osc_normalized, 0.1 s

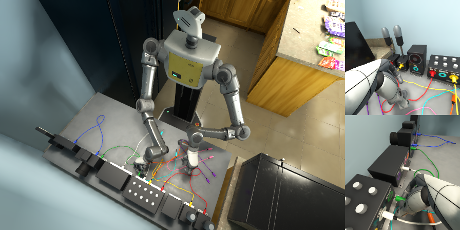R 742 -2 48, 50 30 -81, 2 -94 -34, 0, tips 19 45 121, 18 67 123, 7 48 68, -11 47 60. L 600 239 164, 26 -27 -93, -71 -71 0, 10, tips 17 -32 122, 18 -70 123, 7 -47 80, -11 -43 71. Base. Camera 837 228 1229, -44 -17 -88, -43 90 4

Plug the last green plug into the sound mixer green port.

[0.011, 0.002, -0.001, 0.000, 0.000, 0.000, 1.00, 0.000, 0.000, 0.000, 0.000, 0.000, 0.000, 0.000, 0.000, 0.000, 0.000, 0.000, 0.000, 0.000, 0.000, 0.000, 0.000, 0.000, 0.000, 0.81, 0.000, 0.000, 0.000, 0.000, 0.000, 0.000, 0.000, 0.000, 0.000, 0.000, 0.000, 0.000, 0.000, 0.000, 0.000]
